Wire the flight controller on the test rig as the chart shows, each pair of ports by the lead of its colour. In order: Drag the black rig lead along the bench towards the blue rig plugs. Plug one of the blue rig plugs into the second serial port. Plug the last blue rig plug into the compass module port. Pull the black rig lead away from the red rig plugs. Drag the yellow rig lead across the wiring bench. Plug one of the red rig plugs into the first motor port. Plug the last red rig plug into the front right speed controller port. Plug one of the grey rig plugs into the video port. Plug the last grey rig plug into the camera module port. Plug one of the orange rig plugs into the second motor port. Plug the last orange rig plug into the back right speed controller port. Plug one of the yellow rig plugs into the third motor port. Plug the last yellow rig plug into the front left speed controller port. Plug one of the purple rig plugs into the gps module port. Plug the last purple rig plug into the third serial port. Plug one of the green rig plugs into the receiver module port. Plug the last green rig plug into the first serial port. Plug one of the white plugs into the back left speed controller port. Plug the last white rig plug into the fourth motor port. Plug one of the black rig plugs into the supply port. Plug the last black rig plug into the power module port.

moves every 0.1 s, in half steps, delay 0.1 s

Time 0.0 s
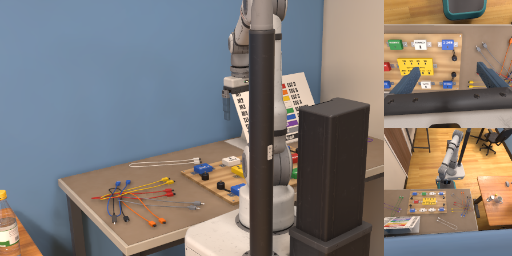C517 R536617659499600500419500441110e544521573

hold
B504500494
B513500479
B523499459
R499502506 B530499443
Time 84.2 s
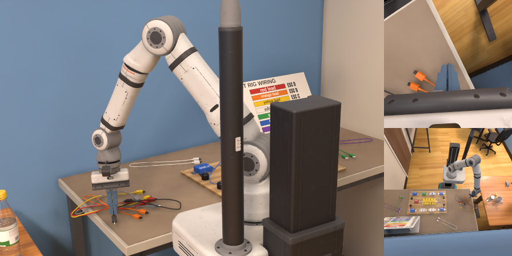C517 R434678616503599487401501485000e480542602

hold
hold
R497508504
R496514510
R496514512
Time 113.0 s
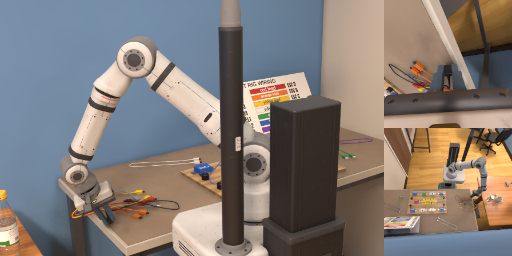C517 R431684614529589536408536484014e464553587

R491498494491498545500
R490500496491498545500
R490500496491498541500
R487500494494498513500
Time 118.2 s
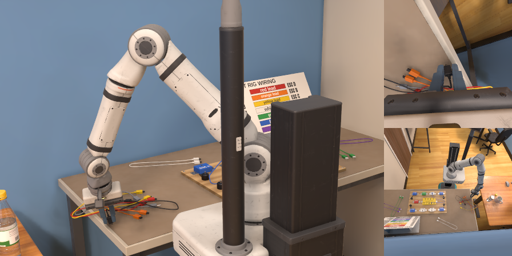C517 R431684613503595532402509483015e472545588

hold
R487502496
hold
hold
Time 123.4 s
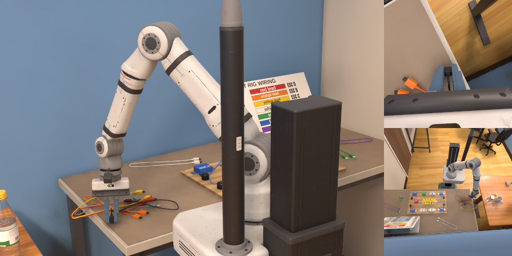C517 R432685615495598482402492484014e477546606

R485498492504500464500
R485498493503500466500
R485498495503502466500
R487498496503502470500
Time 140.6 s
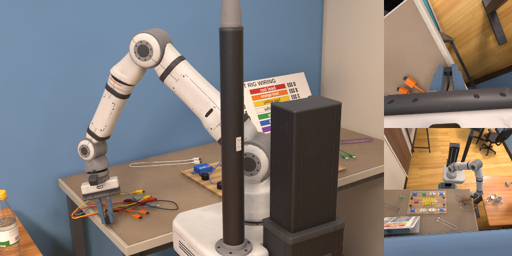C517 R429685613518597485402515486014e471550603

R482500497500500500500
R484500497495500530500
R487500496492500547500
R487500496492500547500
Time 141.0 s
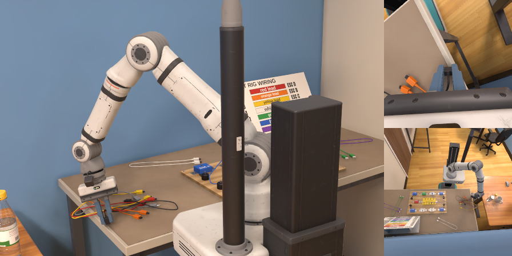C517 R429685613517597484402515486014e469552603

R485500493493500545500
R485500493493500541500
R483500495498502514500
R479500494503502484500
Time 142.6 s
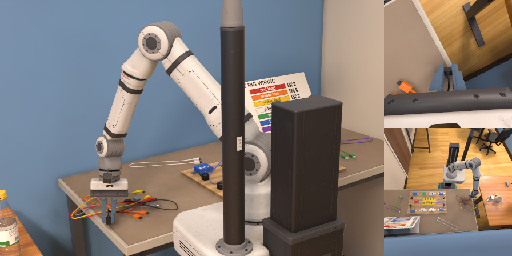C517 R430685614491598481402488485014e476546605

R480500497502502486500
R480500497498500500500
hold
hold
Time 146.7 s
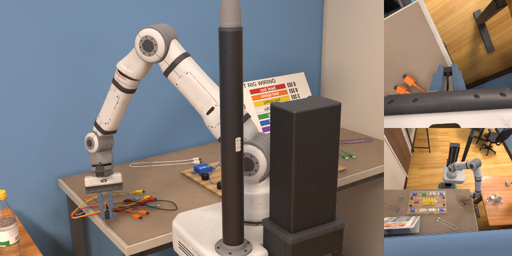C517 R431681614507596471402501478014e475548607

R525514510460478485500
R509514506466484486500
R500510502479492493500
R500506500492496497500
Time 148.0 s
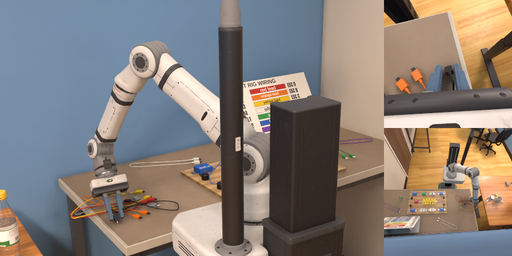C517 R436684616524580445408501462027e469561620

hold
hold
hold
R495474515502500500486
R489446533506498501500
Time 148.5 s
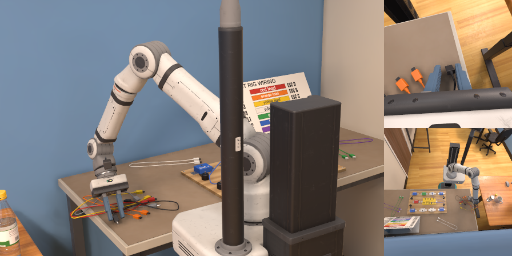C517 R436684616524580445408501462027e469561620

R489416545512492504500
R493400545515486507500
R507390542519480509500
R528392537522478512500
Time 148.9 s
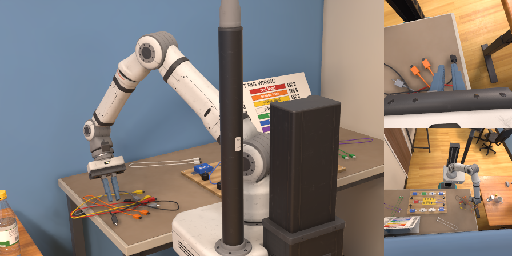C517 R434669625524584452410501457013e475553617

R556408540524476514500
R581432548524474514500
R598462556524472516500
R606486560521472518500
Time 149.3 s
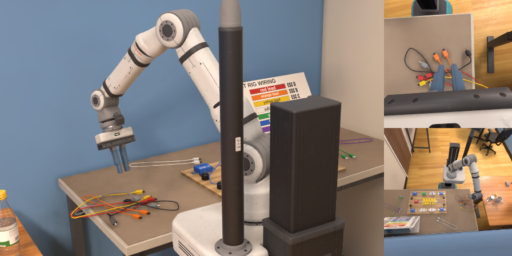C517 R444650633522593471418501443013e492537609

R608504560521474518500
R604522559521474520500
R589552553519474519500
R572580542517476519500
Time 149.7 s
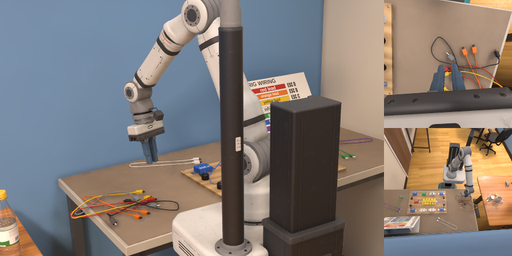C517 R466650646513599489430501428013e509529605

R544596527514480514500
R524596516510484512500
R509582508507490507500
R503564505503496505500
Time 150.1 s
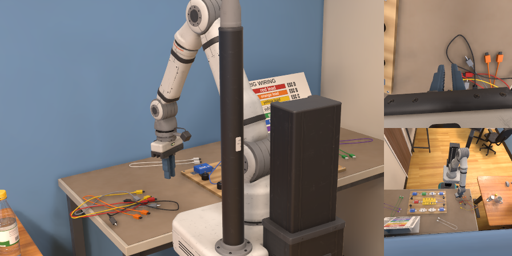C517 R477667652502600500442501419013e509531612

R502536500
R500512500
hold
hold
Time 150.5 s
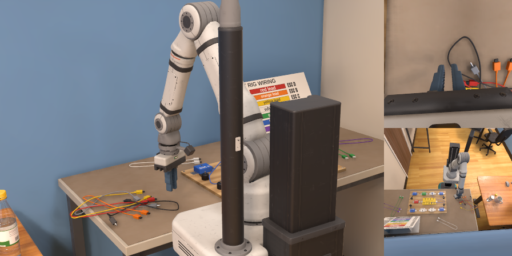C517 R477676652500600501443501418013e505534617

R498520500
R498540500498500502500
R498552502
R500546502
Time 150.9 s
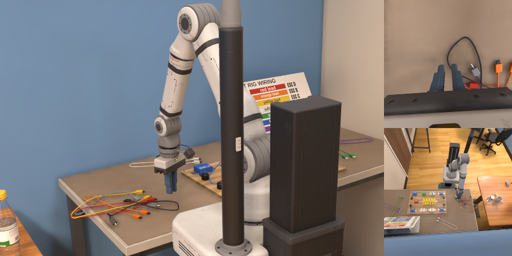C517 R477680652500600501443501418013e503537620

R500534500
R500522500
R500510500
hold
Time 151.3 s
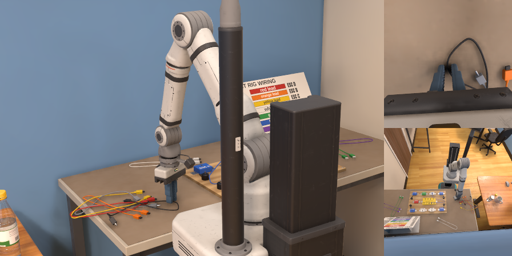C517 R477687653500600500443500418013e499541625

hold
R500504500500500500497
hold
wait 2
R500504500500500500497
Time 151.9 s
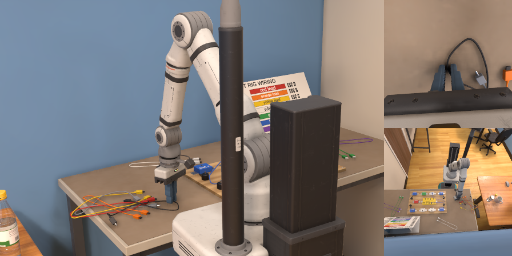C517 R477687653499600500443500418010e499541625

hold
R502504500500500500497
hold
hold
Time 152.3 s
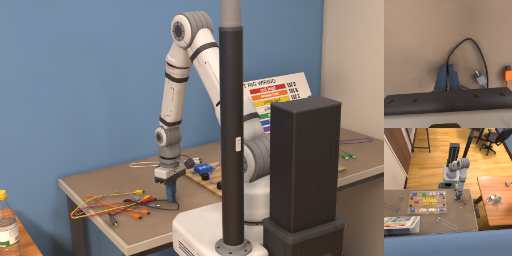C517 R477687653499600500443500418002e499541625

hold
hold
R500504498500500500507
hold
hold
R500504498500500500507
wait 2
R500494500
R500482498502500500500
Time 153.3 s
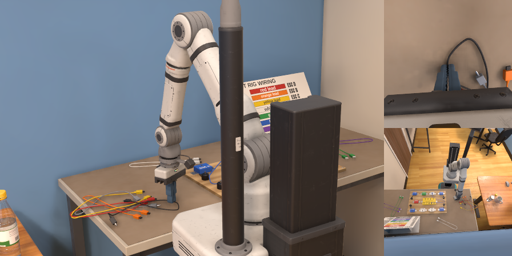C517 R477687653499600500443500418003e499541625

R496462497
R493442495
R485422495
R479408493
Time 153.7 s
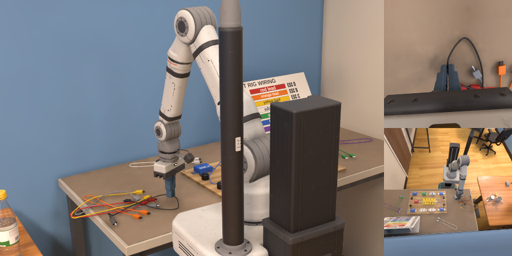C517 R476680652499600501443501418003e502537620

R473396490
R470388487
R468386487
R468386487
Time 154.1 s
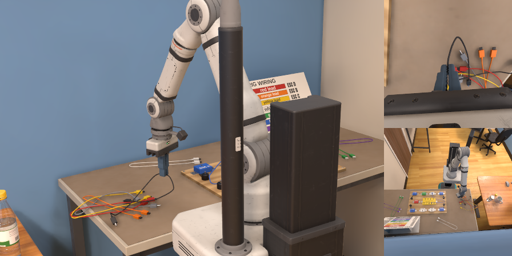C517 R471659650499600502443501418003e512528606

R465384488
R465384488
R465384488
R468384487
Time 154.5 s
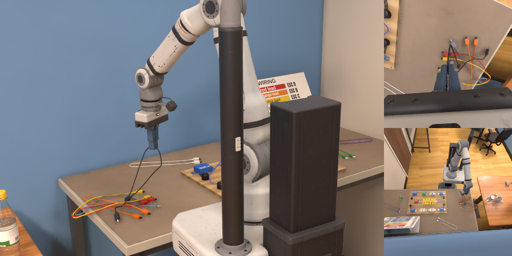C517 R463635648499600501443501418003e520523594

R469384489
R473384490
R479388493
R485392493500500498500
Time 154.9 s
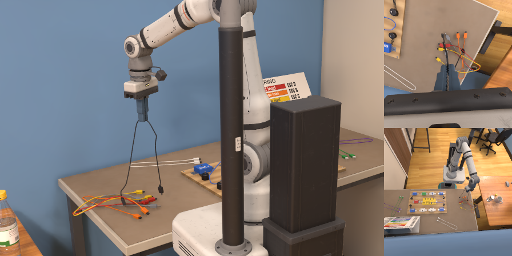C517 R457611645499600501443500418003e526522588

R491400494
R496408497
R500426500
R500444500
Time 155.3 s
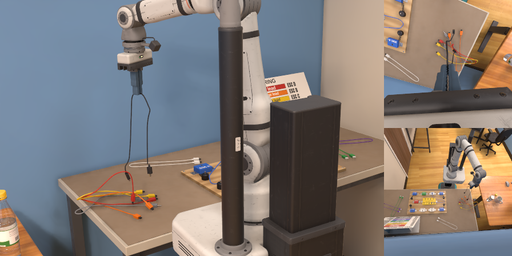C517 R455590644500600501443501418003e528521585

R498464500
R500476500
hold
R500496500
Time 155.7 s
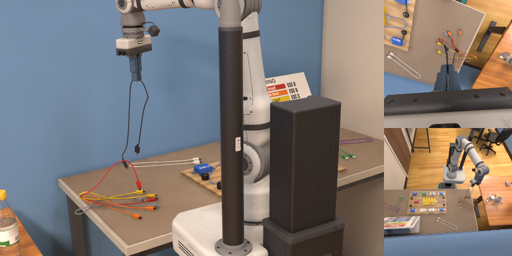C517 R455581644500600501444501417003e528521585

hold
hold
hold
hold
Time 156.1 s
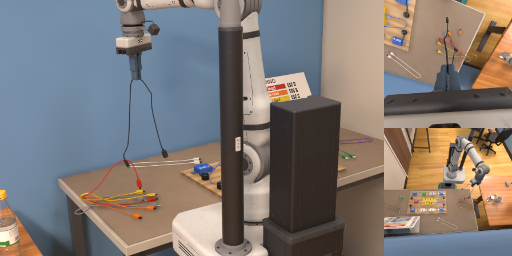C517 R454581644500600501443501417003e528521585

hold
hold
hold
hold
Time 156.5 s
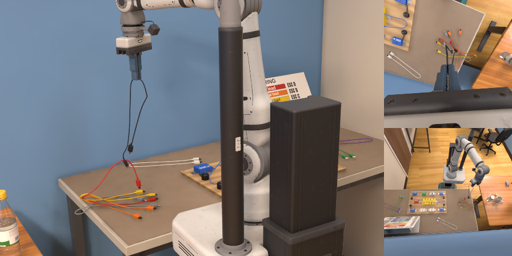C517 R454581644500600501444501417003e528521585

hold
hold
hold
hold
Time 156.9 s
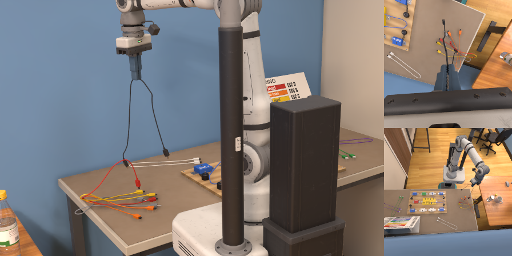C517 R454581644500600501444501417003e528521585

hold
hold
hold
hold
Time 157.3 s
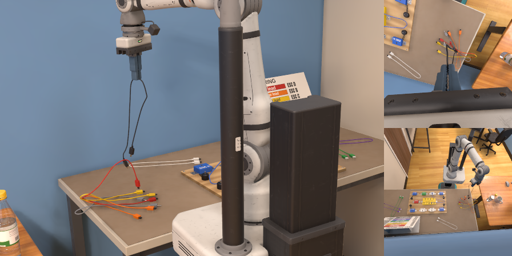C517 R454581644500600501444501417003e528521585

hold
hold
hold
hold
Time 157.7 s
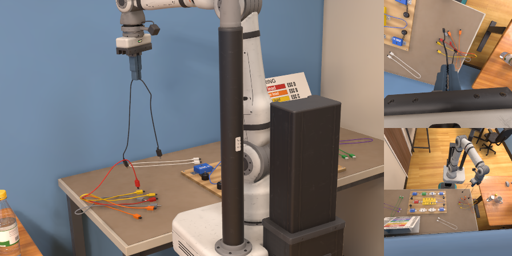C517 R454581644500600501444501417003e528521585

hold
hold
hold
hold
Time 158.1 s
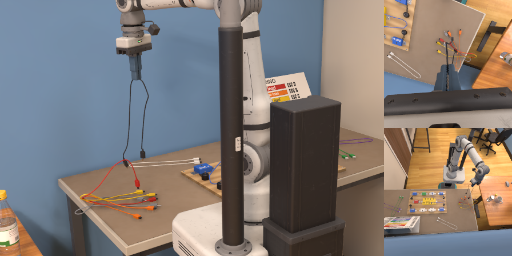C517 R454581644500600501444501417003e528521585

hold
hold
hold
hold
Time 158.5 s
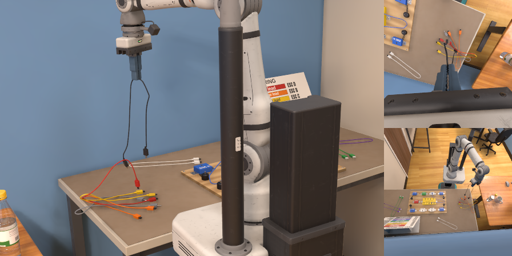C517 R454581644500600501444501417003e528521585

hold
hold
hold
hold
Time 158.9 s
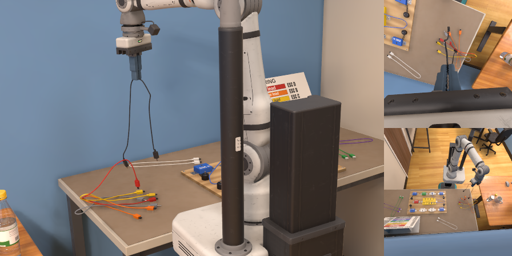C517 R454581644500600501444501417003e528521585

hold
hold
hold
hold
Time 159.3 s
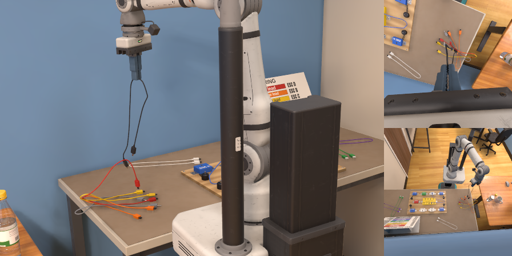C517 R454581644500600501444501417003e528521585

hold
hold
hold
R510470512
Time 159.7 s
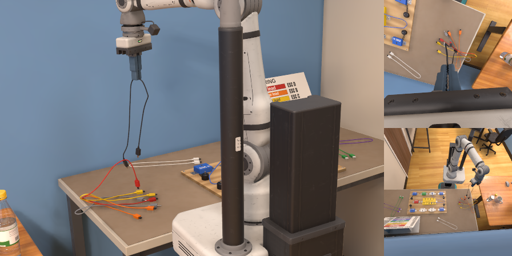C517 R454581644500600501444501417003e528521585

R520450524500502500500
R526480529
R526520529
R524494528
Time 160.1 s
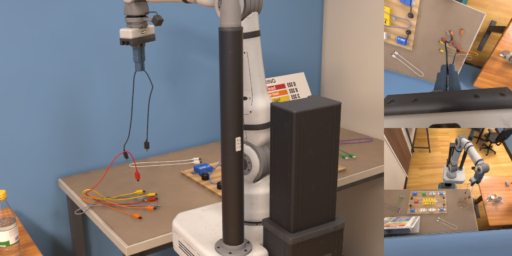C517 R458575648500600501443501418003e529521586

R524450528
R526474529
R524524528
R520506528
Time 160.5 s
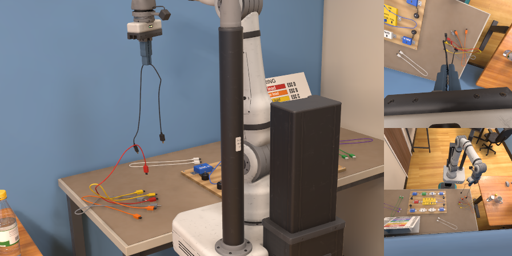C517 R463572654499600501443501418003e529521587

R517456523
R514452514
R511480508
R505498505
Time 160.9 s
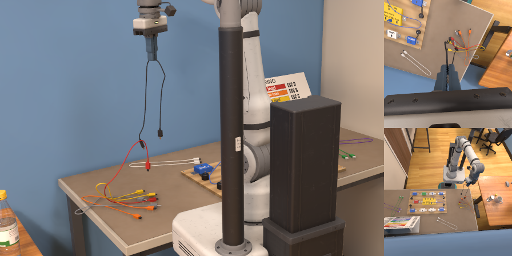C517 R467568659500600501443501418003e529522588

hold
hold
hold
hold
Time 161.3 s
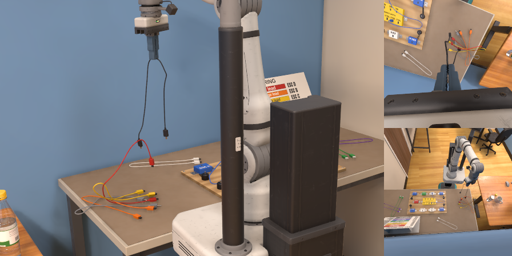C517 R467568659500600501443501418003e529522588

hold
hold
hold
hold
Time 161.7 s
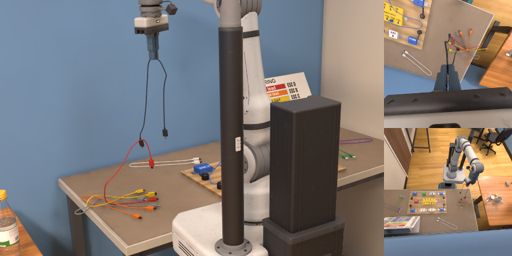C517 R467568659500600501443501418003e529522588

hold
hold
hold
hold
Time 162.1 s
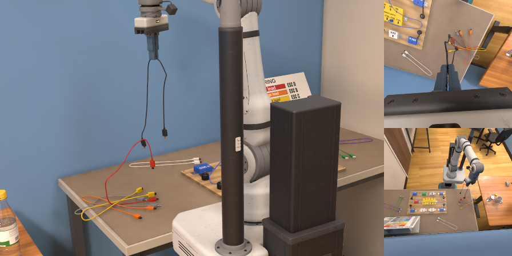C517 R467568659500600501443501418003e529522588

hold
hold
hold
hold
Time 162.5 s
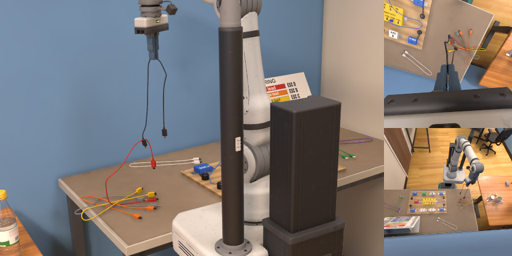C517 R467568659500600501443501418003e529522588

hold
hold
hold
hold
